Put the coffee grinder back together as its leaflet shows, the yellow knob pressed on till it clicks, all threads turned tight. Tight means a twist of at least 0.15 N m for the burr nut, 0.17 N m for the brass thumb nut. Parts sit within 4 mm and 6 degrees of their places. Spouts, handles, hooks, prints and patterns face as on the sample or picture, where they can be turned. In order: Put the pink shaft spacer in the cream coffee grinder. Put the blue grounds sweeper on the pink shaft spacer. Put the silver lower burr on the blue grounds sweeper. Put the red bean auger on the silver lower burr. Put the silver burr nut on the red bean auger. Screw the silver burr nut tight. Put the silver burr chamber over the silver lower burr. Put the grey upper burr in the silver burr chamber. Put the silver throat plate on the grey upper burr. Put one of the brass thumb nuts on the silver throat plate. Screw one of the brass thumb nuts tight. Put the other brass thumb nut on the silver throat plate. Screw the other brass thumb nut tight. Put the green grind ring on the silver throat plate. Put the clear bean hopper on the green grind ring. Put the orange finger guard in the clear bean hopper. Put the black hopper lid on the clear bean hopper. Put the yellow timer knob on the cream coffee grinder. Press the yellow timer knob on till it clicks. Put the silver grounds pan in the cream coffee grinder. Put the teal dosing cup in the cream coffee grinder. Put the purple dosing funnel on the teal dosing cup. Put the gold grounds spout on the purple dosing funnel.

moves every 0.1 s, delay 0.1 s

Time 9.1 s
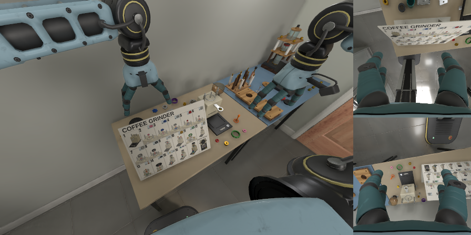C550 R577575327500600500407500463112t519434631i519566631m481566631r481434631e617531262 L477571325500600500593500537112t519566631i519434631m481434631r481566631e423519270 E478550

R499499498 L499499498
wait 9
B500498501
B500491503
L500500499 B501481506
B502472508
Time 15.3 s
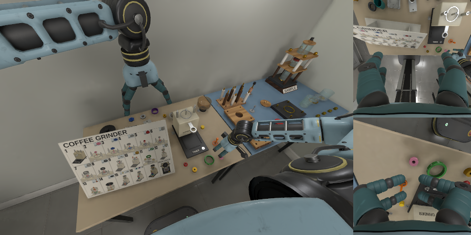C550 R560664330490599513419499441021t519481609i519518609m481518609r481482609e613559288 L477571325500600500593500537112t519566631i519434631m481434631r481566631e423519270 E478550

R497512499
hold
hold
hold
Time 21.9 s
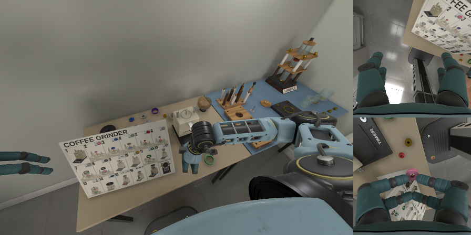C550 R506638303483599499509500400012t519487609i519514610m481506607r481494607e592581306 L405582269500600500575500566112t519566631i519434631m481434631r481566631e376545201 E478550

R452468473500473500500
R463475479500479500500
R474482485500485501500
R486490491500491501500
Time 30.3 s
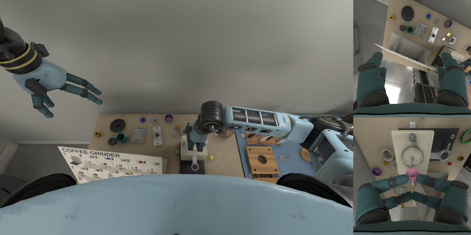C562 R516639297483599500500500400012t519487609i519514610m481506607r481494607e600584280 L425579304500600500594500534112t519566631i519434631m481434631r481566631e373541251 E500562

hold
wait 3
R500502499500501501500
R500505499
R500510499500501502500
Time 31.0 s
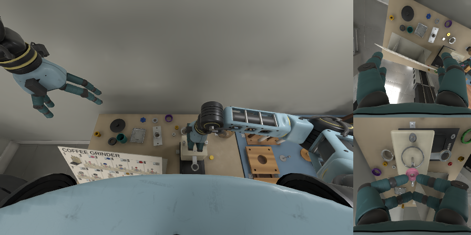C562 R516640297483599500500500400012t519487609i519514610m481506607r481494607e600584280 L425579304500600500594500534112t519566631i519434631m481434631r481566631e373541251 E500562

R500515498500500502500
R500517498500500502500
R500517498
R501513499
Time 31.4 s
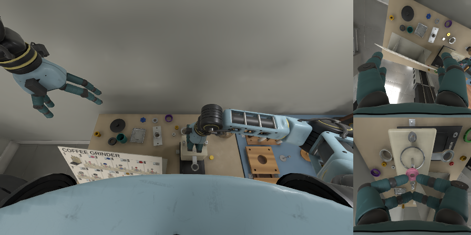C562 R516644297481598500499500400012t519487609i519514610m481506607r481494607e601586279 L425579304500600500594500534112t519566631i519434631m481434631r481566631e373541251 E500562

R501510499
R501507499
hold
R500503499
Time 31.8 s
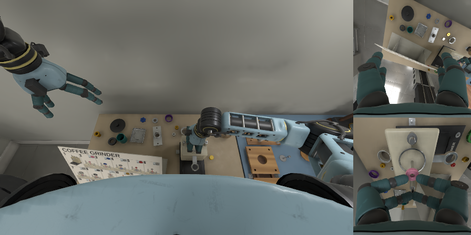C562 R516648297481598500499500400012t519487609i519514610m481506607r481494607e601587278 L425579304500600500594500534112t519566631i519434631m481434631r481566631e373541251 E500562

R500501499
hold
hold
R500502499
R500504499
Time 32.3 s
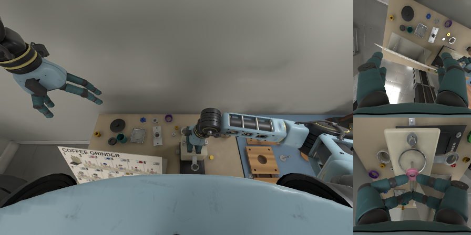C562 R516648297481598500499500400012t519487609i519514610m481506607r481494607e600587278 L425579304500600500594500534112t519566631i519434631m481434631r481566631e373541251 E500562

R500509499
R500513499
R500517499
R500518499
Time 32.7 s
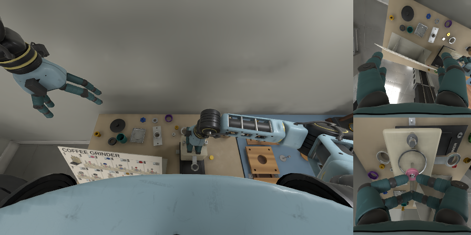C562 R516650297481598500499500400012t519487609i519514610m481506607r481494607e600588278 L425578304500600500594500534112t519566631i519434631m481434631r481566631e373541251 E500562

R500518499
R500516499
R500513499
R500510499
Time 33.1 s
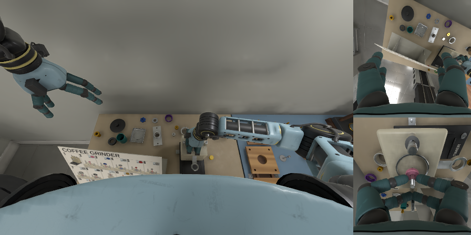C562 R516656297481598500499500400012t519487609i519514610m481506607r481494607e599589277 L425578304500600500594500534112t519566631i519434631m481434631r481566631e373541251 E500562

R500508499
hold
hold
hold
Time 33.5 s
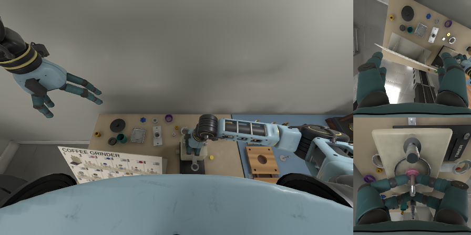C562 R516658297481598500499500400012t519487609i519514610m481506607r481494607e599590276 L425578305500600500594500534112t519566631i519434631m481434631r481566631e373541251 E500562

hold
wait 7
Rm500496497r500504497
Rt500506497i500490493
Rt500503498i500494496m500499498r500501498 L501502500500498500500t500488500i500512500m500512500r500488500
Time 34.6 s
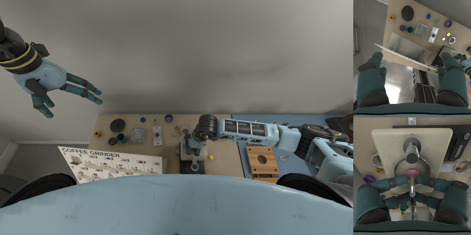C562 R516659297481598500499500400012t519487609i519514610m481506607r481494607e599590276 L425579305500600500594500534112t519566631i519434631m481434631r481566631e373541251 E500562

Rt500500499i500501500m500502500r500498500 L502506502500495500500
Rt500498500i500502500m500504500r500496500 L503514506499489500500t500489500i500511500m500511500r500489500
Rt500495500i500505500m500505500r500495500 L505525511499482499500t500489499i500511499m500511499r500489499
R500498499i500506500m500510500r500490500 L507536516498473499500t500489497i500511499m500511499r500489499
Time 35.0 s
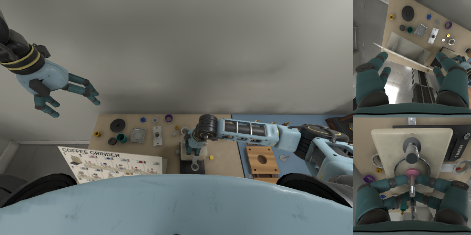C562 R516659297481598500499500400012t519486609i519515609m481508607r481492607e599590276 L426580305500600500592500538093t519554631i519445631m481445631r481555631e374541252 E500562

R501494499t500498500i500503500m500509501r500491501 L509545521499466499500t500489491i500511494m500511494r500489494
R501486499i500500499 L510551524499462499500t500483483i500513487m500513487r500487487
R501475499i500499500m500503501r500497501 L510554525499459498500t500485484i500516483m500516483r500484483
R504464500500498500500m500501501r500499501 L510556525499458498500t500489488i500514485m500514485r500486485e510498528
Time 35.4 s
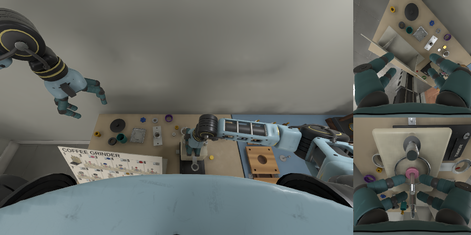C562 R516657297481598500499500400021t519482609i519519609m481517608r481483608e599590276 L428593311501600498576500565062t519537622i519459626m481459626r481541626e375540257 E500562

R510455500500495499500i500499500m500500501r500500501 L510557525499458498500t500492493i500510489m500510489r500490489
R521450502501488498500 L510557525500458498500t500497497i500507493m500507493r500493493
R533449503501481497500 L510556526501458497500t500497498i500502497m500502497r500498497
R544451504501473496500 L510556526501457497500t500500499i500499500m500499500r500501500e513513529
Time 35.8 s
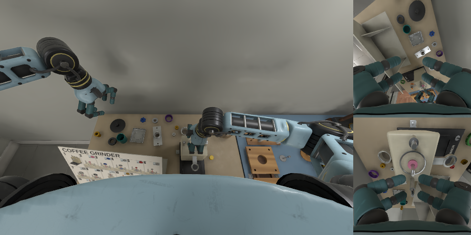C562 R518645297481598500503500400020t519482609i519518609m481518609r481482609e602585277 L431610319504600497541501591034t519524609i519474610m481474610r481526610e378540266 E500562

R553453505501468495500 L510556526501457497500t500497499i500503499m500503499r500497499
R558454506501465494500 L511556525501457497500t500500501i500501500m500501500r500499500
R561455506502463494500 L511556525502457497500t500498499i500504498m500504498r500496498
R562455506502463494500 L511556525502457497500t500501501i500501500m500501500r500499500
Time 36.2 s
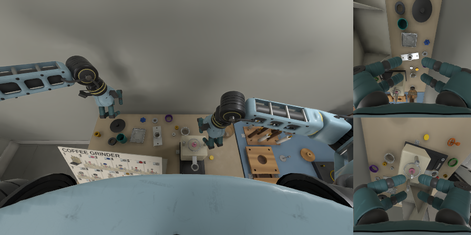C562 R533630299486599497533501406020t519482609i519518609m481518609r481482609e612573274 L434627328508600499497501600031t519523609i519476609m481476609r481524609e382544275 E500562

R562455506503462495500 L511556525502458497500
R562455506503462495500 L510556526502458498500
R562455506504462495500 L510557526503458498500
R560457506504464495500 L510557526503457498500
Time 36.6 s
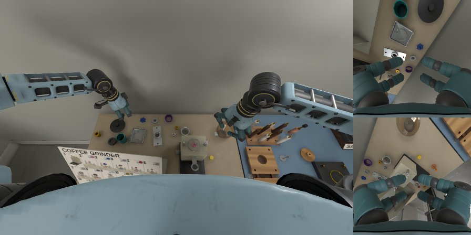C562 R551617301493600496567502426020t519482609i519518609m481518609r481482609e621561264 L437645336509599504454501589030t519523610i519477609m481477609r481523609e389551284 E500562

R556460505504466496500 L511557525504457498500e533531525
R547466504503472497500 L511556525504457498500
R535474502502479498500 L511556525504457498500
R522483501502487498500 L510554525504459499500
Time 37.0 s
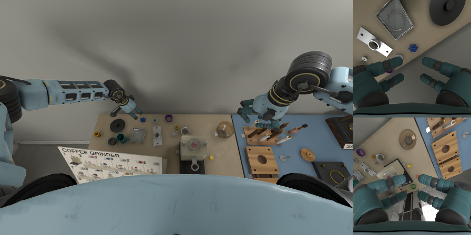C562 R569604303498600499589501454020t519482609i519518609m481518609r481482609e626551251 L440662344508599510420500560031t519524610i519477609m481477609r481523609e398560292 E500562

R512491500501493499500 L509550523504462499500
L508541519503468499500
L506531514503476499500
R500499499 L504520508502484500500
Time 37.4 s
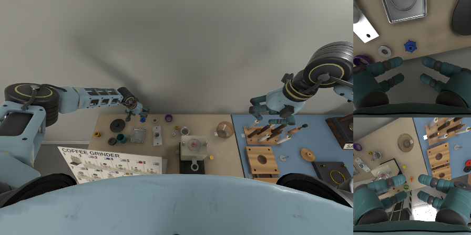C562 R574600303499600500594501465020t519482609i519518609m481518609r481482609e627549247 L443680352503599516402500519031t519524610i519477609m481477609r481523609e412574296 E500562

hold
hold
hold
hold
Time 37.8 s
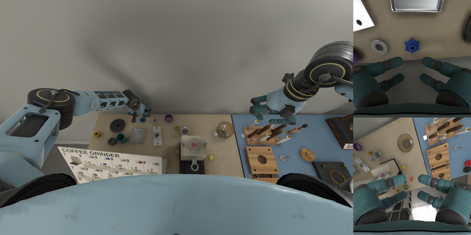C562 R575600304499600500594501465020t519482609i519518609m481518609r481482609e626549247 L444683354501599517400500509031t519524610i519477609m481477609r481523609e415576296 E500562

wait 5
R499499499 L498499500
R498499499
hold
hold
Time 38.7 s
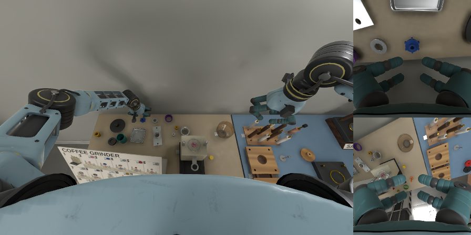C562 R574600304499600500594501465020t519482609i519518609m481518609r481482609e626549247 L443683354501598517400500509031t519524610i519477609m481477609r481523609e415576296 E500562

hold
hold
L500503499
L500508499500499500500
L500516499500497499500
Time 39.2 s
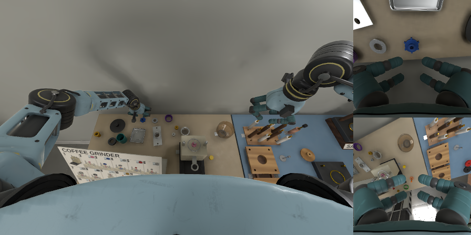C562 R574600304499600500594501465020t519482609i519518609m481518609r481482609e626549247 L443684355501599517400500509031t519524610i519477609m481477609r481523609e415576296 E500562

L500522498500496499500
L500524499
L500523498501498500500
L500520499
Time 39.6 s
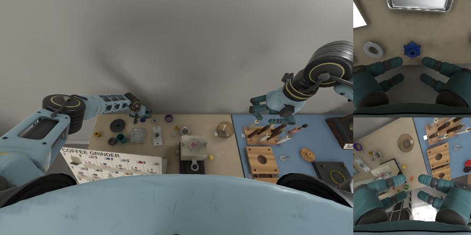C562 R574600304499600500594501465020t519482609i519518609m481518609r481482609e626549247 L443690355501599517400501506031t519524610i519477609m481477609r481523609e419581295 E500562

L500517499
L499512499
L500508499
hold
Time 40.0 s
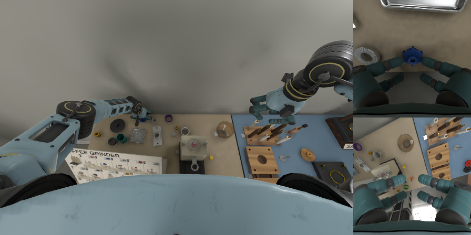C562 R574600304499600500594501465020t519482609i519518609m481518609r481482609e626549247 L443696355501598517400500505031t519524610i519477609m481477609r481523609e425587294 E500562

hold
hold
hold
Lt500493500i500506500m500506500r500494500
hold
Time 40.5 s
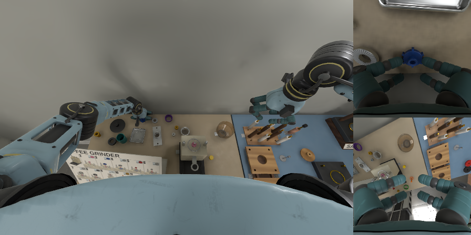C562 R574600304499600500594501465020t519482609i519518609m481518609r481482609e626549247 L443696355501598518400500505030t519523610i519477609m481477609r481523609e426588293 E500562

Lt500497498i500504498m500504498r500496498
Li500504497m500503498r500497498
Lt500496498i500507497m500504498r500496498
Lt500496499
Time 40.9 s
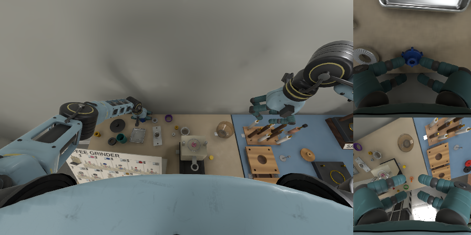C562 R574600304499600500594501465020t519482609i519518609m481518609r481482609e626549247 L443696355501598518400500505022t519519608i519481608m481483608r481517608e426588294 E500562

Lt500496499i500506498m500503499r500496499
Lt500495498i500507497m500503499r500497499
Li500508496m500503498r500497498
L499500498t500494497m500503498r500497498
L499499498i500510495m500503498
hold
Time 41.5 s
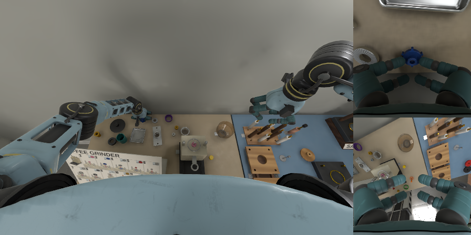C562 R574600304499600500594501465020t519482609i519518609m481518609r481482609e626549247 L443696355501598518400500505022t519519609i519481609m481488606r481512606e426588294 E500562

L499498499
L499497499
L500496499
L500493499
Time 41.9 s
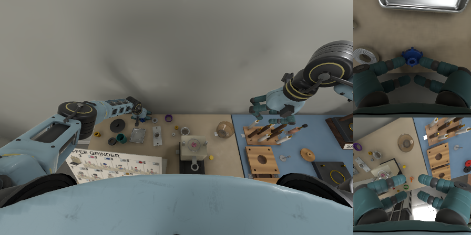C562 R574600304499600500594501465020t519482609i519518609m481518609r481482609e626549247 L443696355501598518400500505022t519519609i519481609m481490605r481511605e425587294 E500562

L501488498
L504480496500502500500
L510471492500505500500
L520465484500511500500
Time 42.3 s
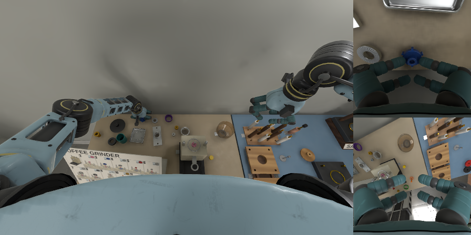C562 R574600304499600500594501465020t519482609i519518609m481518609r481482609e626549247 L444693355501598518400500505022t519519609i519481609m481490605r481511605e422584295 E500562

L530460477500516500500e477462510
L539458470500521500500e483463510
L545458465499524500500e485469506
L548458462499526500500e488477503
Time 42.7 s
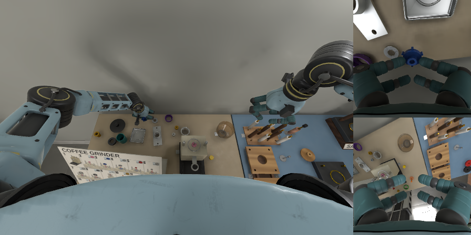C562 R574600304499600500594501465020t519482609i519518609m481518609r481482609e627549247 L452682349503598518402500519022t519519609i519481609m481490605r481511605e415573298 E500562

L550459462499527500500
L551458462499528500500
L552458463500528499500
L552458462500528499500
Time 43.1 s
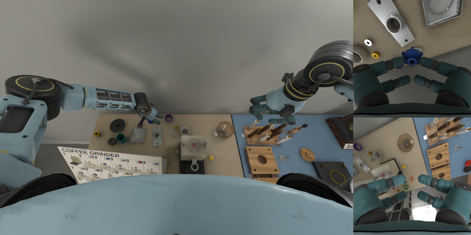C562 R574600304499600500594501465020t519482609i519518609m481518609r481482609e626549247 L467669338508598516411499545022t519519609i519481609m481490605r481511605e412566299 E500562

L551459462499528500500e513480510
L551459462499528500500e519478512
L552460462499528500500
L552461462500529500500
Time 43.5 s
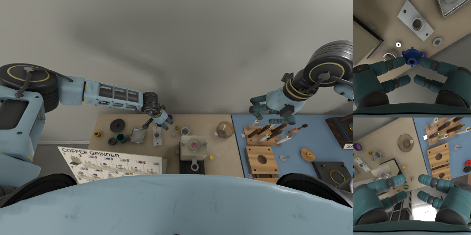C562 R574600304499600500594501465020t519482609i519518609m481518609r481482609e626549247 L483656327512598513428500569022t519519609i519481609m481490605r481511605e415560302 E500562

L553462461500529500500
L553465461500529500500
L554468460499529500500
L555474459499530500500
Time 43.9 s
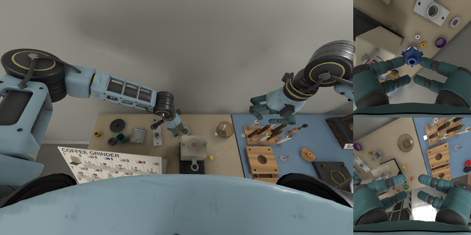C562 R574600304499600500594501465020t519482609i519518609m481518609r481482609e626549247 L501643314515598509455499589022t519519609i519481609m481490605r481511605e426554306 E500562

L555481459499530499500e547494506
L552491461500529499500e549501503
L546499466500525499500e546506500
L535504473500519499500t500493497i500511494r500499500e534507499
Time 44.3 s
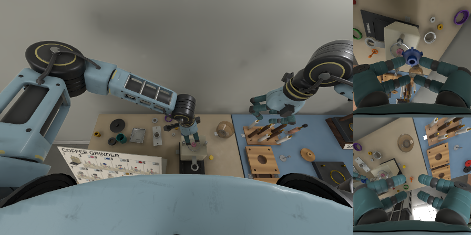C562 R574600304499600500594501465020t519482609i519518609m481518609r481482609e626549247 L516638303517599503482500598022t519519609i519481609m481490605r481511605e437552307 E500562

L524505481500513499500e525508498
L513504489
hold
hold
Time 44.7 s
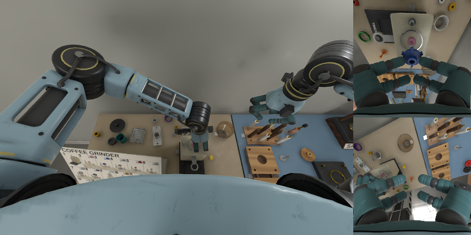C562 R574600304499600500594501465020t519482609i519518609m481518609r481482609e626549248 L526640296518598500499500600021t519519610i519481610m481490605r481510605e447555307 E500562

L499500498500501500500
hold
hold
hold
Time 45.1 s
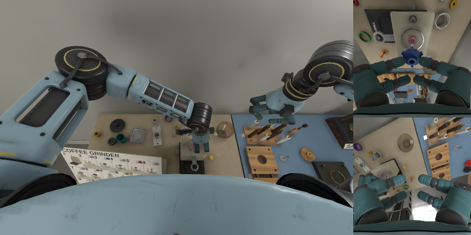C562 R574600304499600500594501465020t519482609i519518609m481518609r481482609e626549248 L526640296518598500500500600021t519519610i519481610m481490605r481510605e447555307 E500562

L499502500
L498505500
L497510500499500499500
L497513499
L497515499
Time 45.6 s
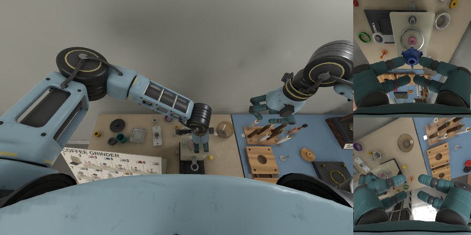C562 R574600304499600500594501465020t519482609i519518609m481518609r481482609e626549248 L526641296518598500501500600021t519519610i519481610m481490605r481510605e447556307 E500562

L498515499
L498513499
L499509499
L499506499
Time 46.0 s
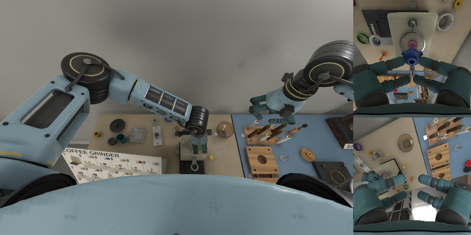C562 R574600304499600500594501465020t519482609i519518609m481518609r481482609e626549247 L525646296518598499501501600021t519519610i519481610m481490605r481510605e447559306 E500562

L499504499
hold
hold
hold
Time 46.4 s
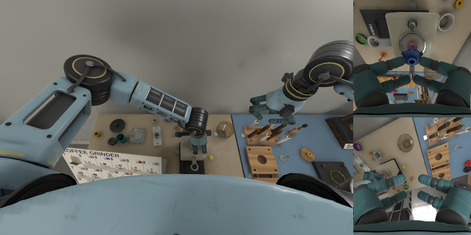C562 R574600304499600500594501465020t519482609i519518609m481518609r481482609e626549247 L525648296518598499501501600021t519519610i519481610m481490605r481510605e447560306 E500562

hold
L499502499i500511492
L499504499
L499510499
L499514499
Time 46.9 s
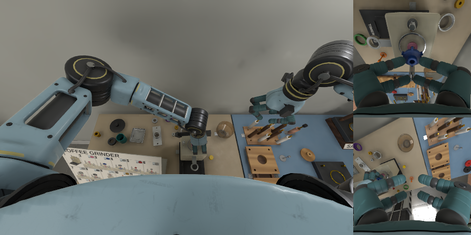C562 R574600304499600500594501465020t519482609i519518609m481518609r481482609e626549248 L526649296518598499501501600021t519519610i519481610m481490605r481510605e447560306 E500562

L499517499
L499517499
L498515499
L498512499
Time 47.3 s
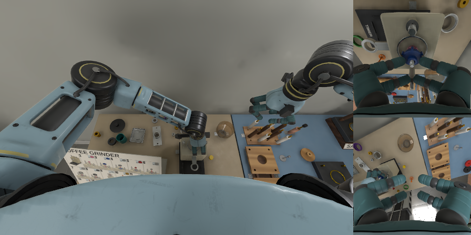C562 R574600304499600500594501465020t519482609i519518609m481518609r481482609e626549248 L525654296518598499501501600021t519519610i519481610m481490605r481510605e448563305 E500562

L498508499
L498505499
hold
L499501499500499500500
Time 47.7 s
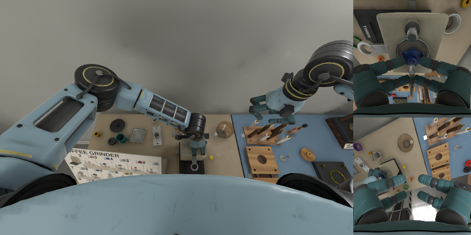C562 R574600304499600500594501465020t519482609i519518609m481518609r481482609e626549248 L525656296518598499501501600021t519519610i519481610m481490605r481510605e448565305 E500562

hold
hold
hold
Lt500497498i500506497
Lt500499500i500500501
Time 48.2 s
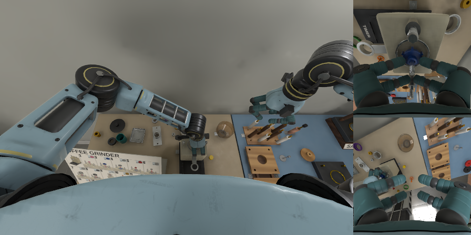C562 R574600304499600500594501465020t519482609i519518609m481518609r481482609e626549248 L526657296518598499500501600021t519519610i519481610m481490605r481510605e449565305 E500562

Lt500502500i500498500m500498500r500502500
Lt500505500i500495500m500496500r500505500
Lm500495500
Lt500502500i500498500m500493502r500508502
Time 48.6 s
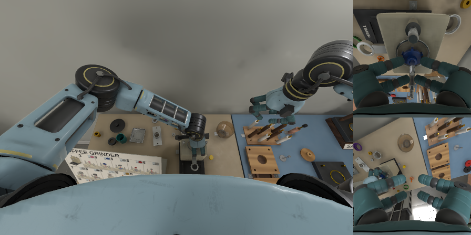C562 R574600304499600500594501465020t519482609i519518609m481518609r481482609e626549248 L526657296518598499500501600027t519522610i519478610m481487605r481513605e449565305 E500562

Lm500493503r500507503
Li500500499m500494503r500506503
L499498499m500496502r500504502
L499496499i500500499m500497501
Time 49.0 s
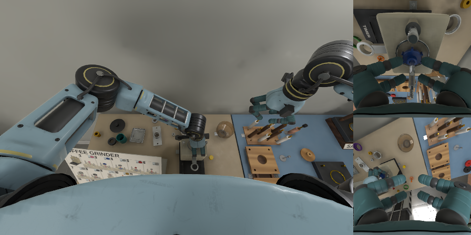C562 R574600304499600500594501465020t519482609i519518609m481518609r481482609e626549248 L526657296518598499500501600030t519523610i519477609m481480607r481520608e449565305 E500562

L498490499m500498501r500502501
L498481499
L499473499m500499501
L499466499e495477505
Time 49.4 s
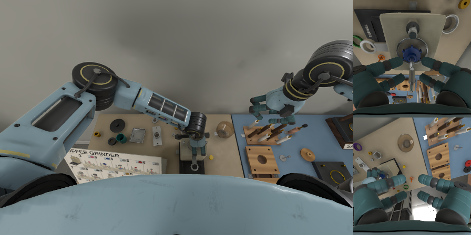C562 R574600304499600500594501465020t519482609i519518609m481518609r481482609e626549247 L525653296518598499500501600030t519523610i519477609m481478608r481522609e448564305 E500562

L499466500e496478504
L499472499
L499481499
hold
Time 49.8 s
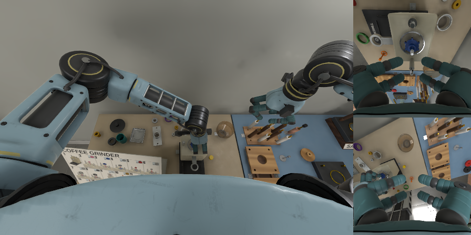C562 R574600304499600500594501465020t519482609i519518609m481518609r481482609e626549248 L525644296518598499500501600030t519523610i519477609m481478609r481522609e447558307 E500562

L499495499
hold
hold
hold
L496498502501498500500t500503500i500497501m500497501r500503501
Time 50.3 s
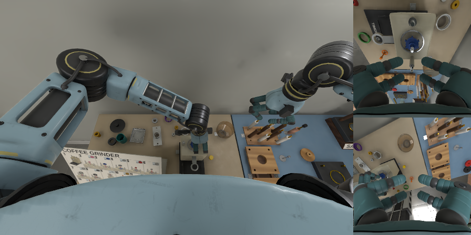C562 R574600304499600500594501465020t519482609i519518609m481518609r481482609e626549247 L525642296518598499500501600030t519523610i519477609m481478609r481522609e446556307 E500562

L491496506501495500500
L481493515501490500500t500502500
L471492523500484500500
L461493533500477500500r500501500
